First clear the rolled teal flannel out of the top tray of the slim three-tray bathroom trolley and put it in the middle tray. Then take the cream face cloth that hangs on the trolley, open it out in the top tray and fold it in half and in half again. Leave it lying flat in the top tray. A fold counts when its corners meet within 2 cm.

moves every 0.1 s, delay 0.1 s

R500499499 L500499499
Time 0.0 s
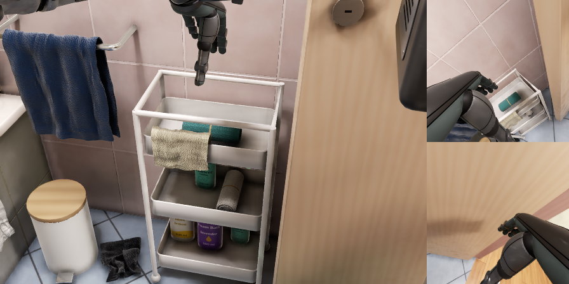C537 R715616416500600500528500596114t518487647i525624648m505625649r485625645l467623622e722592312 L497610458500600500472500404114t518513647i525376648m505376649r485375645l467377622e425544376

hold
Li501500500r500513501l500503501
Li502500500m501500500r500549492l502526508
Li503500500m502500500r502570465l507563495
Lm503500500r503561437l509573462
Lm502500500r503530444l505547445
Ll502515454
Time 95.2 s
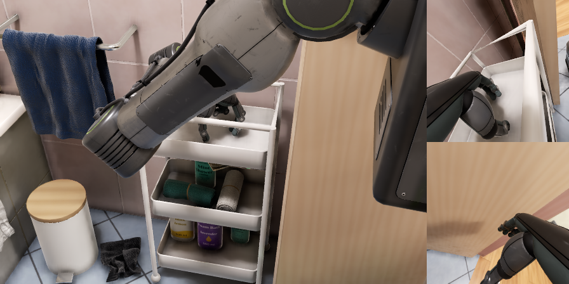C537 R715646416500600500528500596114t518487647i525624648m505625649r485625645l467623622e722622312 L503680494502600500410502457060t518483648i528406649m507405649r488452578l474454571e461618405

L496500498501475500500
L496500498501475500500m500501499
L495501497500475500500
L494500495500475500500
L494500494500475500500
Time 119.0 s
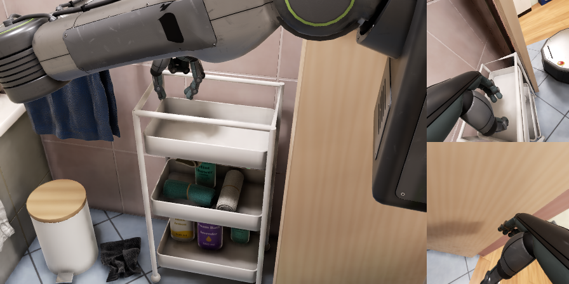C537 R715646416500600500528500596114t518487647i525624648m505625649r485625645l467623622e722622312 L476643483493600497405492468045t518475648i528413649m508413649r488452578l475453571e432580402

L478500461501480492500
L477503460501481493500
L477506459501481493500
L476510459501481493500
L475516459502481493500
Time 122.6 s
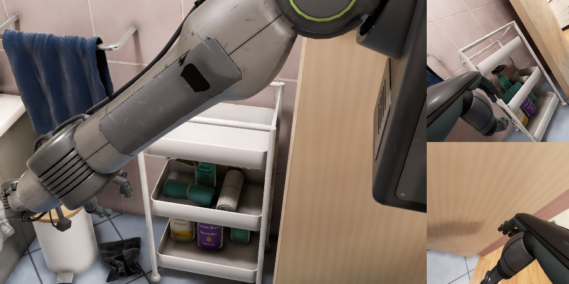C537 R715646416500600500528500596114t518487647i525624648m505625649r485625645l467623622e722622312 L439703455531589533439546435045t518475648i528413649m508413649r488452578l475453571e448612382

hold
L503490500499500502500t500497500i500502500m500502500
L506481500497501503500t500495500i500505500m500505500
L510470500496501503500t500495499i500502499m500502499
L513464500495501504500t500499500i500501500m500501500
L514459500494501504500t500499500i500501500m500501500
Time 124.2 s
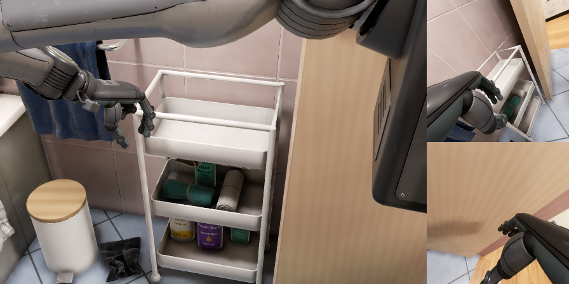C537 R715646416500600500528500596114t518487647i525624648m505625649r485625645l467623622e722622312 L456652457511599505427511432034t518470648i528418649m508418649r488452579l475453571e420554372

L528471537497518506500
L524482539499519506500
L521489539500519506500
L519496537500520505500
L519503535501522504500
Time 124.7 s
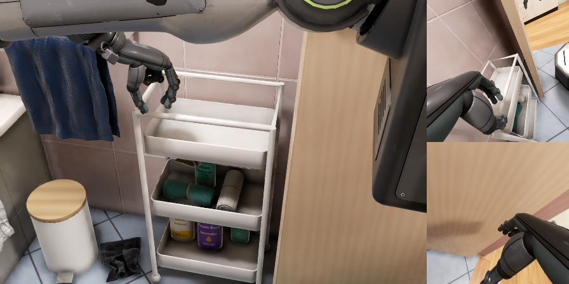C537 R715646416500600500528500596114t518487647i525624648m505625649r485625645l467623622e722622312 L466642470503600500413503451034t518470648i528418649m508418649r488452579l475453571e422555387

L516511531501523503500
L514519527502524502500
L512525522502524501500
L510530518502524500500
L508534515502524500500
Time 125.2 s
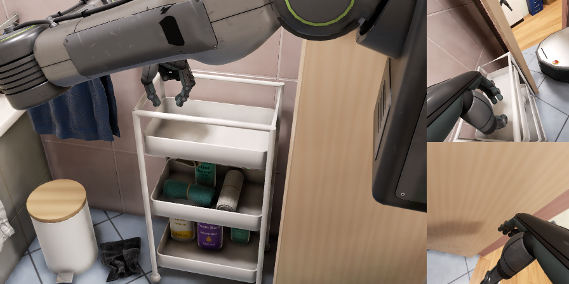C537 R715646416500600500528500596114t518487647i525624648m505625649r485625645l467623622e722622312 L472649484499600501401500485034t518470648i528418649m508418649r488452579l475453571e432582401

L507537513502524499500
L506541510502521498500
L503544507502516496500
L501543504502510496500
L500538501501505496500
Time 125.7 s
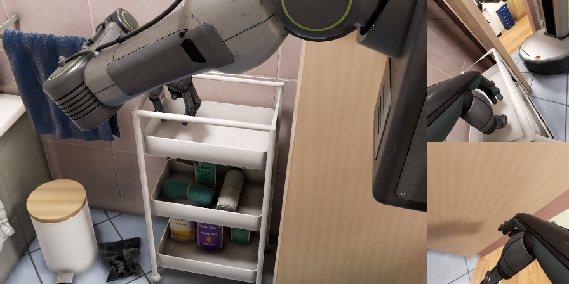C537 R715646416500600500528500596114t518487647i525624648m505625649r485625645l467623622e722622312 L475666489504600504401503514034t518470648i528418649m508418649r488452579l475453571e447599413

L500531500501502497500
L500524499500501498500
L500516499
hold
hold
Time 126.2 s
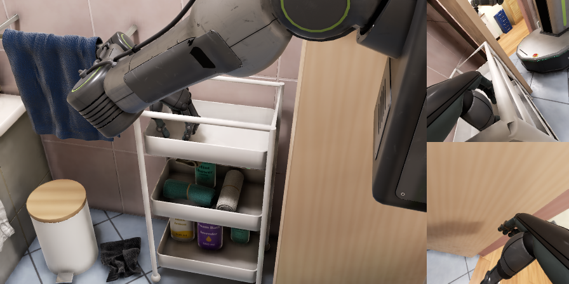C537 R715646416500600500528500596114t518487647i525624648m505625649r485625645l467623622e722622312 L475677490508600504402507518034t518470648i528418649m508418649r488452579l475453571e454606417

L500500499
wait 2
L502499499t500498500i500502500m500502500
L503499499500500499500t500495500i500504500m500505500
L505498499
L505498498t500495500i500505500m500505500
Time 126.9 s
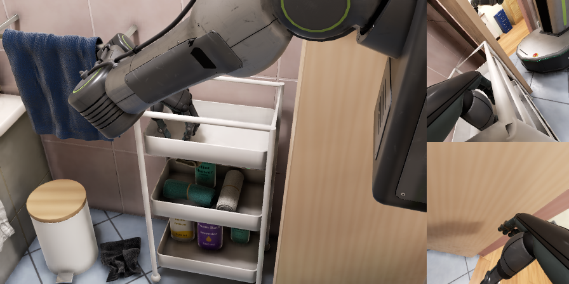C537 R715646416500600500528500596114t518487647i525624648m505625649r485625645l467623622e722622312 L475678489508600504402508518029t518468648i528421649m508421649r488452579l475453571e455606417

L506497498500500499500t500496500i500505500m500505500
L506498498t500496500i500504500m500505500
L506498498500500498500t500496500i500505500m500505500
L506498498t500496500i500504500m500505500
L506497498t500496500i500504500m500505500
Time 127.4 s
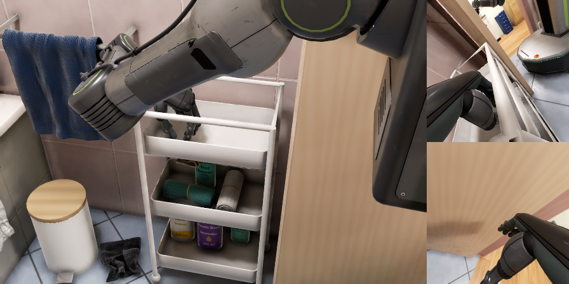C537 R715646416500600500528500596114t518487647i525624648m505625649r485625645l467623622e722622312 L478677489510599504402509518015t518461648i528428649m508428649r488452579l475453571e455607417

L506497498500500499500t500495500i500505500m500505500
Lt500495500m500505500
Lt500495500i500505500m500505500
L501499500t500495500i500505500m500505500
Lt500494500i500505500m500506500
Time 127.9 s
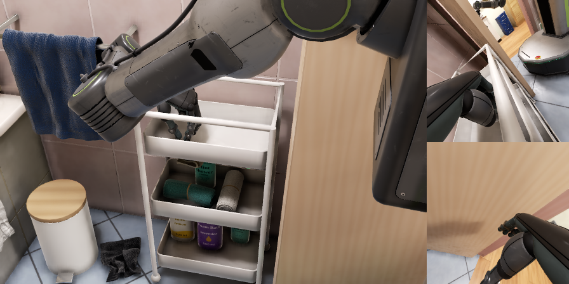C537 R715646416500600500528500596114t518487647i525624648m505625649r485625645l467623622e722622312 L479677488511599504402510518005t518457649i528434650m508435650r488452579l475453571e455607416

Lt500492499i500507499m500507499
Lt500497499i500507499m500508499
Lt500493498i499506499m499505498
Lt500487496i498505498m499506496r500500499l500500499
Lt501481495i498505498m499507496r500500496l500500497
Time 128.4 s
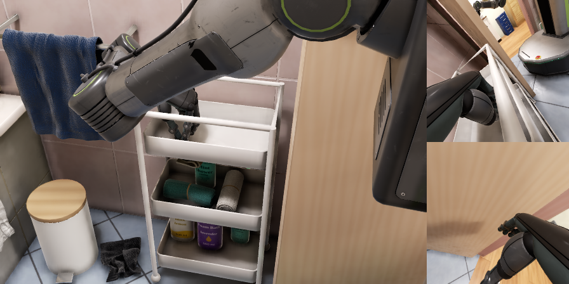C537 R715646416500600500528500596114t518487647i525624648m505625649r485625645l467623622e722622312 L480677489511599504402510518003t518459650i529439650m508438651r488452579l475453571e455607416

Lt502479494i498506497m499508495
Lr500500496l501500497
L501495499499500500500r500500497l501499497
L502490498498499501500r500500497l501499497
L502487495497497503500m499510496r500500497l500499497
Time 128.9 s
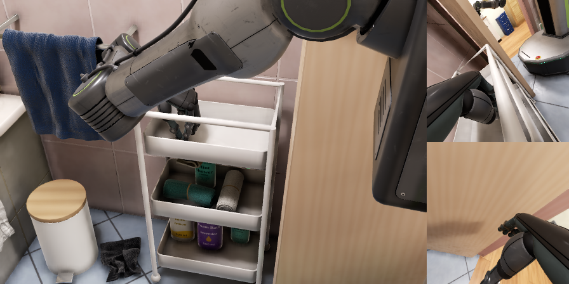C537 R715646416500600500528500596114t518487647i525624648m505625649r485625645l467623622e722622312 L480676489511599503402511518001t517456649i529437650m508437651r488452574l475453567e455607416

L502487491495494504500r500499497l500500497
L500493488495492504500r500499497l500500497
L498500488495491504500r500499497l500499497
L497506491497492504500r499499497
L497510495498495503500l500499498
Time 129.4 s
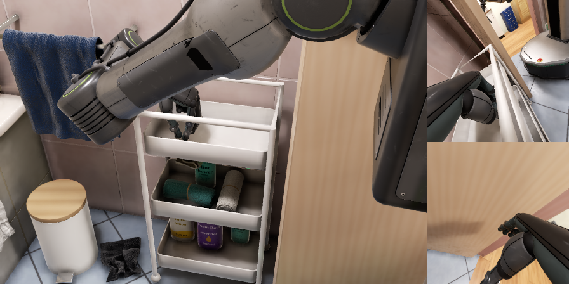C537 R715646416500600500528500596114t518487647i525624648m505625649r485625645l467623622e722622312 L479674485506600498400506508001t517456650i529437650m508437651r489451569l475452562e452606412

L498509498r499499498l500499499
Lr500498499
Lr500498499
hold
hold
L499498499501501504500t502483495m499509496
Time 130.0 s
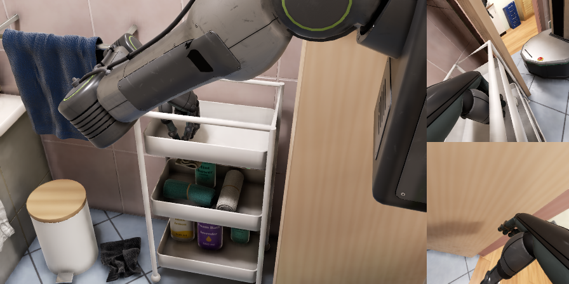C537 R715646416500600500528500596114t518487647i525624648m505625649r485625645l467623622e722622312 L479676484504600496400504505001t517456650i529438650m508437651r488449567l474450561e452607411

L498496499502502508500t501491497i499500499m499501497r500501502l501501502
L497495499502502511500t501505498i500486501m499489498r500502507l501502506
L497495500502502512500t501513498i500482500m499482499r500501507l500501506
L497495500502502512500t501516499i500482500m500483499r500501505l500501504
L497495499502502512500t500512500i500491499r500500502l500500502
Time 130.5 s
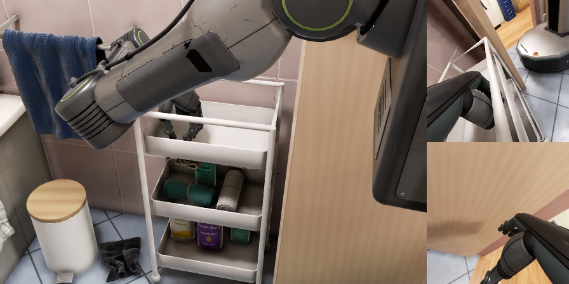C537 R715646416500600500528500596114t518487647i525624648m505625649r485625645l467623622e722622312 L477676484494600498400494507014t518459648i529427650m508428649r488451572l474452566e451607410

L496494499502502512500t500504500m500497499r500500502l500500502
L496494499502502512500r500500502l500500502
L497495499502503512500m500501500r500500502l500500502
L497495499502503512500r500500502
L497496499502502512500r500501502
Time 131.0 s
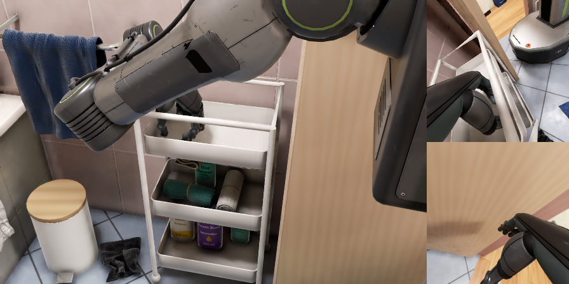C537 R715646416500600500528500596114t518487647i525624648m505625649r485625645l467623622e722622312 L475674485475597502404475510034t518470648i529418649m508418649r488451576l474452569e451607409

L497495499502502512500l501501501
Lr500501501
hold
Lr500500501l501500501
hold
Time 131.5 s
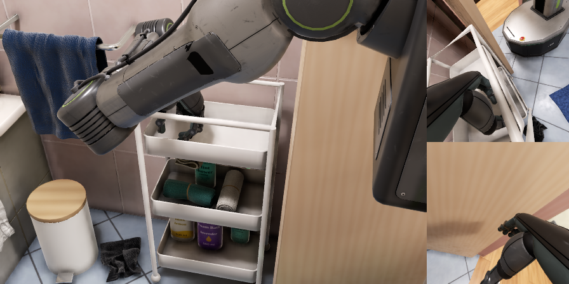C537 R715646416500600500528500596114t518487647i525624648m505625649r485625645l467623622e722622312 L473672485463593505408463511034t518470648i529418649m508419649r488452578l475453570e452608409

hold
L495500500500501500500
L490501501500502500500
L487503501500503500500
L487505501
L489507501501502500500
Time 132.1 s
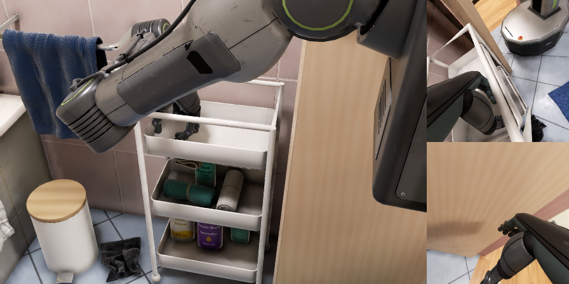C537 R715646416500600500528500596114t518487647i525624648m505625649r485625645l467623622e722622312 L470673485464593505408463514034t518470648i529418649m508419649r488452579l475453571e452608409

L492508501
hold
hold
L500501499500500501500
L500500499
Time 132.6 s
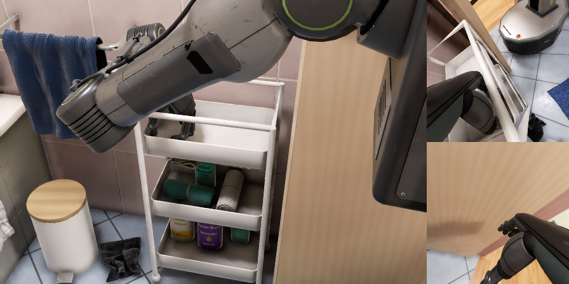C537 R715646416500600500528500596114t518487647i525624648m505625649r485625645l467623622e722622312 L468676486464593506408463515034t518470648i529418649m508419649r488452579l475453571e452608409

Li499501500
Lm500499501
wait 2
L500495500500500499500
L500490500
L501484501500500497500i501500500m499499500
L503480503499499496500
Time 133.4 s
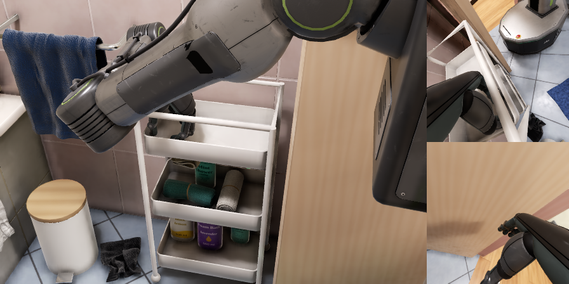C537 R715646416500600500528500596114t518487647i525624648m505625649r485625645l467623622e722622312 L468675486464593506408463515034t518470648i528419649m508418649r488452579l475453571e452607409

L505476506499498493500m500500499
L508474509499498491500
L508477509499498491500m501501500
L507482507499498493500
L504490504
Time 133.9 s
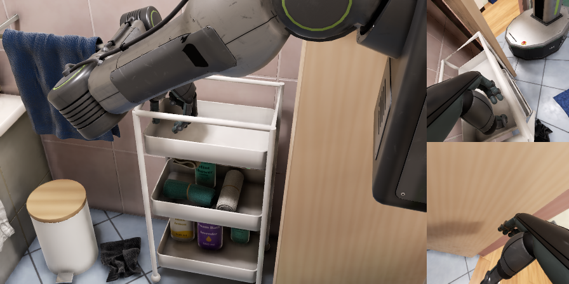C537 R715646416500600500528500596114t518487647i525624648m505625649r485625645l467623622e722622312 L470666488472596504405472513034t518470648i529419649m508418649r488452579l475453571e449602412

hold
L500498500500500499500
hold
hold
hold
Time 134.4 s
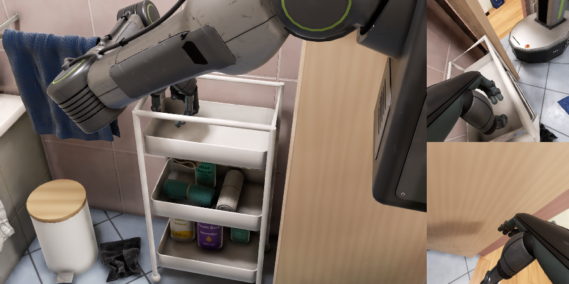C537 R715646416500600500528500596114t518487647i525624648m505625649r485625645l467623622e722622312 L472664489476597503404476512033t518470648i529419649m508419649r488452579l475453571e448601414

L505501504500500497500t500501500
L511503509499501494500t500496500i499502500m500502500r500500499l500500499
L518506517498502490500t500499500i500501500l500501500
L523509522498503487500m500501500
L524513524498503486500t500495499i500503499m500503499r500500499l500500499
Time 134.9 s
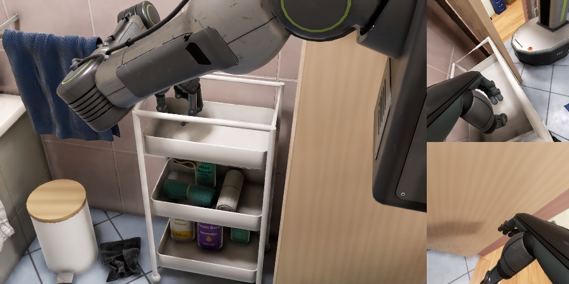C537 R715646416500600500528500596114t518487647i525624648m505625649r485625645l467623622e722622312 L474665492482598502403482513030t518468648i528420649m508420649r488452578l475453571e451602417

L522516522498503487500t499500500i500501500m499500500r500500501l500499500
L516519515499502491500i500500501r500500501
L510520508500501495500t500502501i500498501l500500501
L504519502i500499500m500499500
L502516500
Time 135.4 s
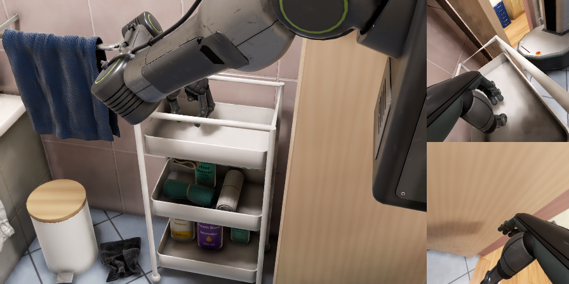C537 R715646416500600500528500596114t518487647i525624648m505625649r485625645l467623622e722622312 L483673500498600500401498517030t518468648i528420650m507421649r488452579l474453571e462606427

L500510499
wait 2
L500500499
hold
Lm501500500
L500494499
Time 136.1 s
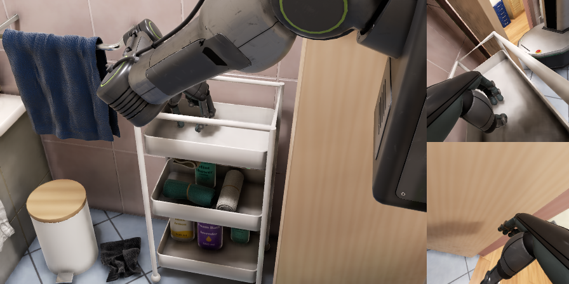C537 R715646416500600500528500596114t518487647i525624648m505625649r485625645l467623622e722622312 L483677500498600501401498517030t518468648i528420649m507420649r488452579l474453571e464608428

L500485498
L498479491m500500501
L493479479499499499500
L488485467
L485494458498498498500
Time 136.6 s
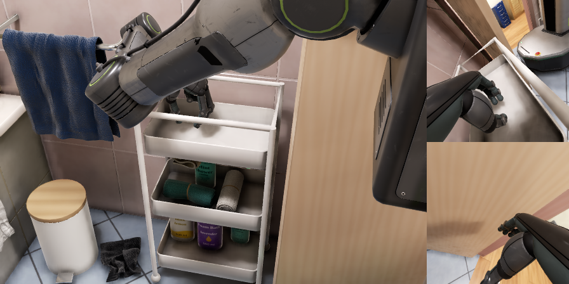C537 R715646416500600500528500596114t518487647i525624648m505625649r485625645l467623622e722622312 L482671496498600500401498517030t518468648i528420649m508420650r488452579l474453571e460606425

L486504461m500500499
L490514471499498499500
L495519484
L498521492
L499517496
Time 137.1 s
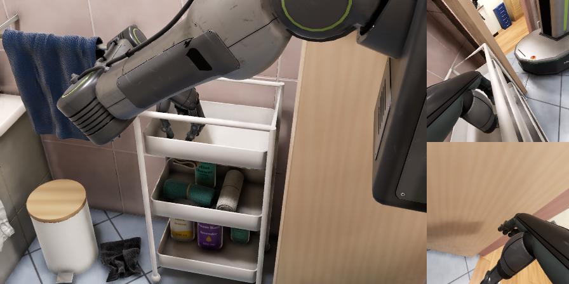C537 R715646416500600500528500596114t518487647i525624648m505625649r485625645l467623622e722622312 L478675484500600499401500514030t518468648i528420649m508420649r488452579l474453571e452606412

hold
L500503499500500500500
L500501499
hold
Lm499500501
Lt500498500i500501500m500501501
Lt500496500i500504500m500504500
Lt500495499i500502500m500501499r500500499l501500499
